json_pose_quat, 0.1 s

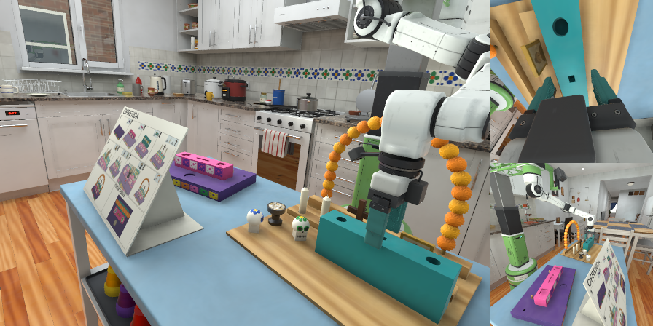R 788 259 111, -1 0 -100, 100 -8 -1, 74. Base. Camera 1300 370 375, -69 -65 -30, -70 71 6
{"arm": {"position": [0.788, 0.259, 0.111], "rotation": [0.003, -0.734, -0.679, 0.002], "gripper": 0.074}, "base": [0.000, 0.000, 0.000]}

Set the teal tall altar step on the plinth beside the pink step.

{"arm": {"position": [0.788, 0.259, 0.105]}}
